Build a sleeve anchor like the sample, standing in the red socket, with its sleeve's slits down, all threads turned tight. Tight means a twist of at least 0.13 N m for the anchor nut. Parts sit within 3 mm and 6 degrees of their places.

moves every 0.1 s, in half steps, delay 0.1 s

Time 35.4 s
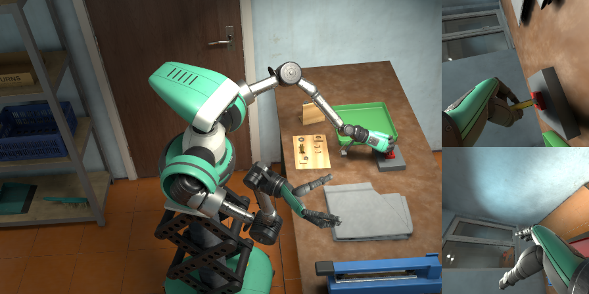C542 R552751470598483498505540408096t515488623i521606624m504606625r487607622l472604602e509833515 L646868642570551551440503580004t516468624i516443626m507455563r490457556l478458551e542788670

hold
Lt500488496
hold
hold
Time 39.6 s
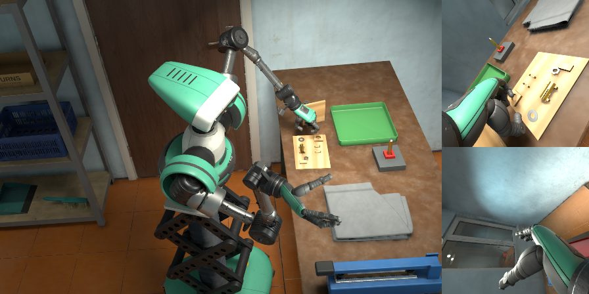C542 R551751470598482498505540408096t515488623i521606624m504606625r487607622l472604602e509833515 L564878686503600503409501542023t516479607i517427607m506457574r490460566l479461560e490765705

L484502514495496504500
hold
hold
hold
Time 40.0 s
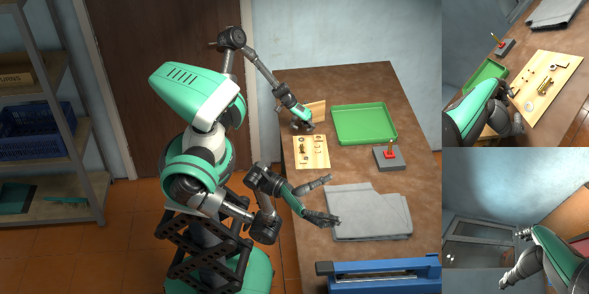C542 R552751470598483498505540408096t515488623i521606624m504606625r487607622l472604602e509833515 L561878689500600500408501539023t516479607i517427607m506457574r490460566l479461560e488764705

hold
L498514494
L497528491
L495542487
L496546489
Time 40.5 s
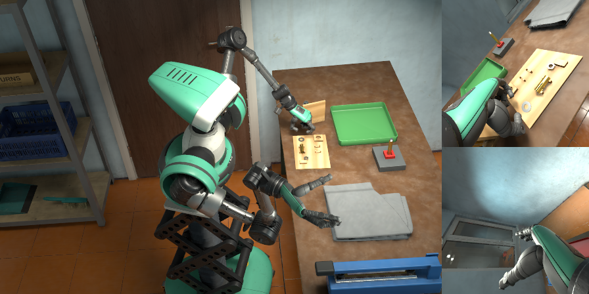C542 R551751470598482498505540408096t515488623i521606624m504606625r487607622l472604602e509833515 L560881688500600500408500539023t516479607i517427607m506457574r490460566l479461560e489767707

L497540491
L499526496
L499512498503500501500
hold
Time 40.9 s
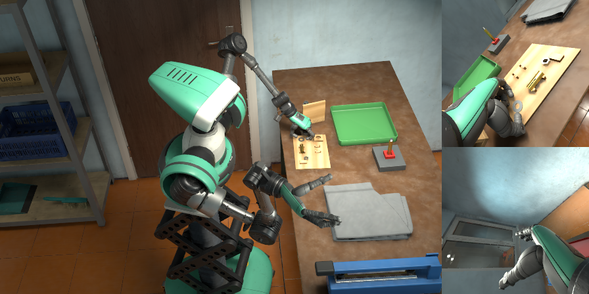C542 R552751470598483498505540408096t515488623i521606624m504606625r487607622l472604602e509833515 L560889686500600500408500539023t516479607i517427607m506457574r490460566l479461560e488775710

hold
hold
hold
L498504501
L498506501
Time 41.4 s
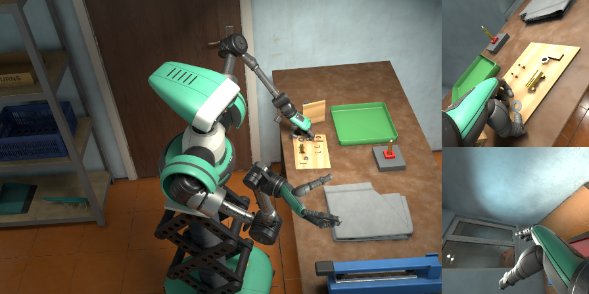C542 R551751470598482498505540408096t515488623i521606624m504606625r487607622l472604602e509833515 L560889686500600501408499539023t516479607i517427607m506457574r490460566l479461560e489775710

L500508500497500499500
L501510502
L500498500500500500500
Li499500501
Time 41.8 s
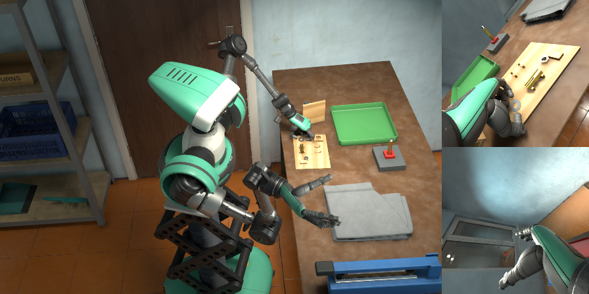C542 R551751470598482498505540408096t515488623i521606624m504606625r487607622l472604602e509833515 L560890686500600499408501539022t516479606i517427607m506457574r490460566l479461560e488777711

hold
hold
hold
Li500499501
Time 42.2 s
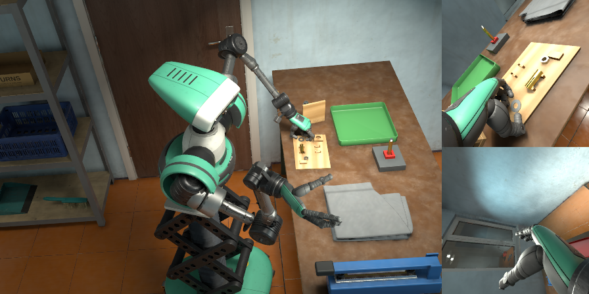C542 R552751470598483498505540408096t515488623i521606624m504606625r487607622l472604602e509833515 L560890686500600500408500539022t516479607i517427607m506457574r490460566l479461560e489776711

Lt500497500i500502501
Lt501495499i501505500
Lt501495500
Li501505500
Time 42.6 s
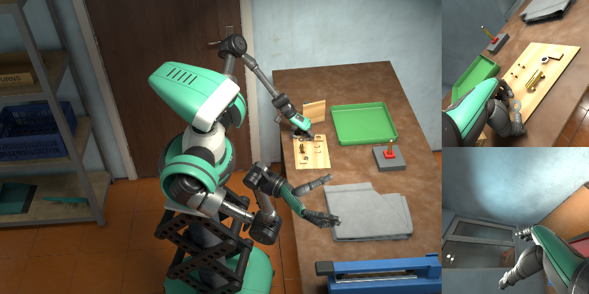C542 R551751470598482498505540408096t515488623i521606624m504606625r487607622l472604602e509833515 L560890686500600500408500539019t516477607i517429608m506457574r490460566l479461560e489776711

Li500505500
Lt500499500i500505500
Lt500498500i500505500
Lt500497499i500505500
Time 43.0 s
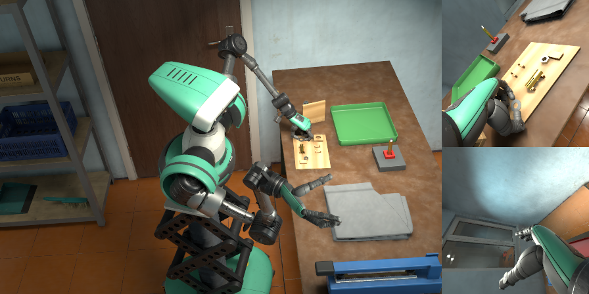C542 R551751470598482498505540408096t515488623i521606624m504606625r487607622l472604602e509833515 L560890686500600500408500539013t517474607i517435608m506457574r490460566l479461560e489776711

Lt500500499i500501500
L498502501t500498499i500502499m500500499r500500499l500500499
L498504501t501496498i501503498m500500497r500500497l500500497
L500504500l501500497
